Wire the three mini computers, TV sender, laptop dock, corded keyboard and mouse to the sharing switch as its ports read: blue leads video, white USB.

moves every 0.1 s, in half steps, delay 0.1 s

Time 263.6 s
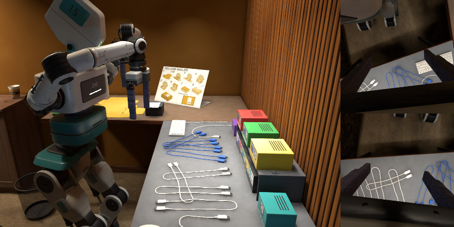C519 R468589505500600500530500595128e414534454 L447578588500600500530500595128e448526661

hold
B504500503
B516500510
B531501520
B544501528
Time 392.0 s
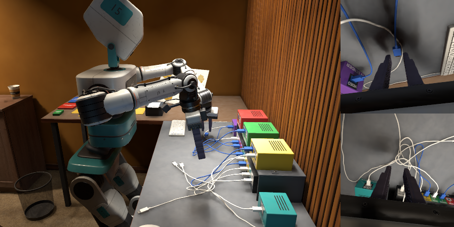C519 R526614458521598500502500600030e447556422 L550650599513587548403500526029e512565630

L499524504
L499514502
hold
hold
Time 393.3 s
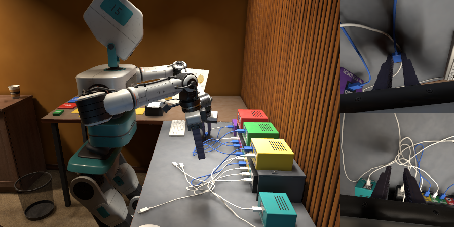C519 R525614458521598500502500600030e447556422 L550655600514587548404500527020e512568631

L501456496500506500500
L510436484502522501500e493454502
L518430470502542501500
L526432457502556499500
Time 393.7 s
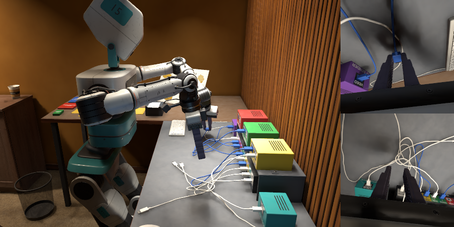C519 R525614458521598499502500600030e447556422 L551645597519586546408500539020e511563631

L529440452502562499500
L530444450502564499500
L528446449502566499500
L528446449501566498500e484468521
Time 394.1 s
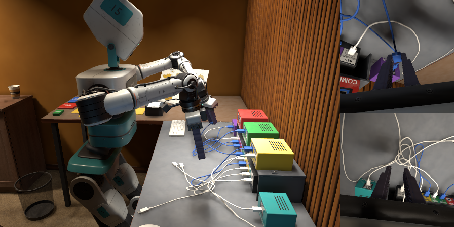C519 R526614458521598500502500600030e447556422 L557632587539585534436499577020e509555633

L530444450501566498500e483470525
L530444450501566498500e484478529
L530448450501566496500e486488529
L536464456501558496500e492502525
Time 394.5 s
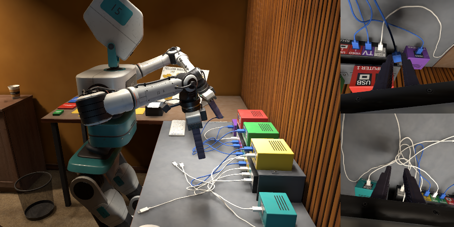C519 R526614458521598500502500600030e447556422 L564620576552585511481499598020e506549638

L545482462501548498500e499510510
L548502475500528500500e505512497
L542516490
L523516498
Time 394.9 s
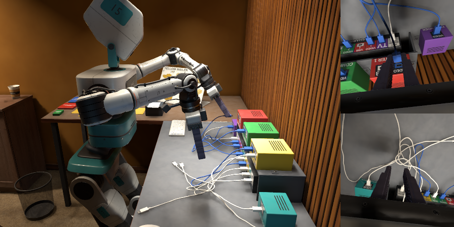C519 R525614458521598499502500600030e447556422 L573617569554584496510499600020e505550640

hold
hold
hold
hold
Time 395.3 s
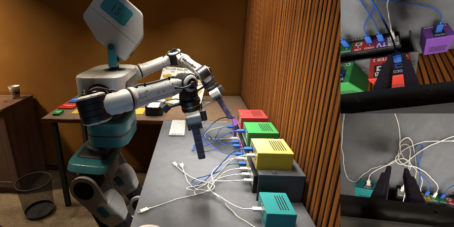C519 R526614458521598500502500600030e447556422 L575619569554584496510499600020e506551639

hold
L508498500
L517498498
L517500498
L515500498
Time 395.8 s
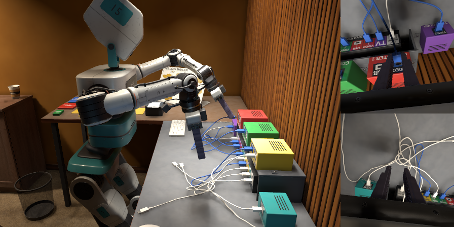C519 R526614458521598500502500600030e447556422 L578618569554584496509499600020e507552638

L513498497499500498500
L515498498
L517496498
L521494499499500496500
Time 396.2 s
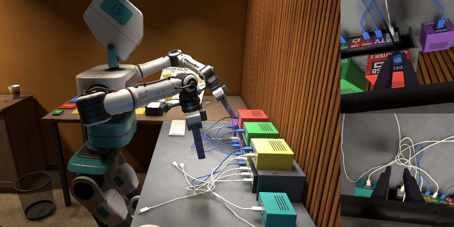C519 R525614458521598499502500600030e447556422 L580618569554584495509499600020e507552637

L528494497
L533492498
L534492496
hold
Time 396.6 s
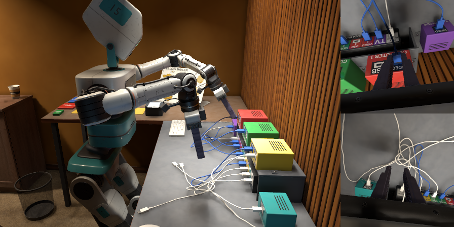C519 R525613458521598499502500600030e447556422 L580618569552585496510499600020e508553636

hold
L538492497497500487500
L542492497496500484500
hold
hold
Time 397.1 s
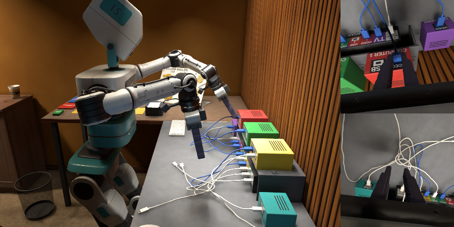C519 R525613458521598499502500600030e447556422 L581618568554584496510499600020e508553635

hold
L521496499498498493500
L513498499
L504498499499500496500
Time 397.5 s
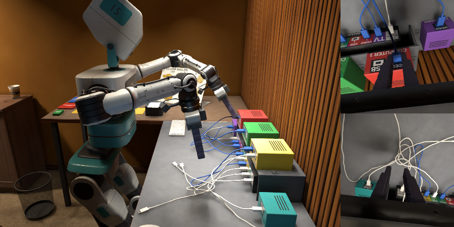C519 R525614458521598499502500600030e447556422 L581618568554584496509499600020e508553636

L500500500499500498510
L498500499498500499500
hold
hold
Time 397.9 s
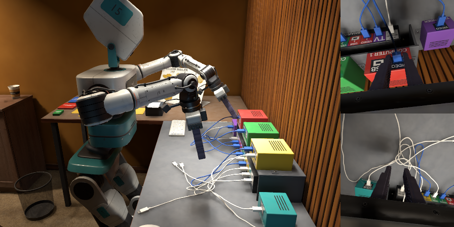C519 R526614458521598500502500600030e447556422 L581618568555584495509499600030e508553636

L500500500
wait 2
R494508515501480498511 L485484502e493480504
R490514530501460496500 L469468508e485472519
R486518540502448494500 L455464532501502504500
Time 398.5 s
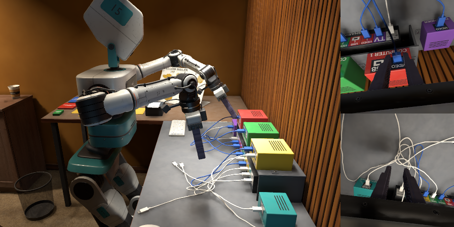C519 R525615459521598501496500600030e446557421 L580617568555584495509500600030e507551637

R484522545502440492500 L447474561501502511500
R485524550504436493500 L445488585502504517500
R485524550503436495500 L443500599503506519500
R485522550504436493500 L444508605503506521500e447510583
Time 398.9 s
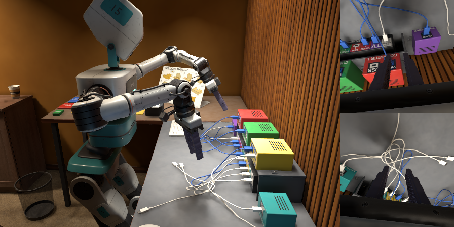C519 R522619469523596512454500589041e443560420 L569611580549587495511500599030e500549650

R483522549506438493500e502506501 L445508608503504521500
R482522547507438496500e508502502 L446506606503504521500
R484524547507436496500 L446506606505506520500
R484524547507436496500 L446508604505506520500
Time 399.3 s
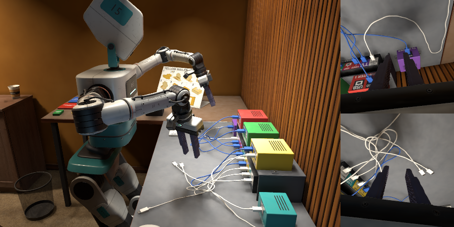C519 R518624480518595526418500558041e444562420 L557612603536593494515500599030e488552667

R483522549507436498500 L450508597503504519500
R483522549507436498500 L458506580504502516500
R484524547507436498500 L470504558503502511500
R484524545508436500500e552500522 L484502531502502507500
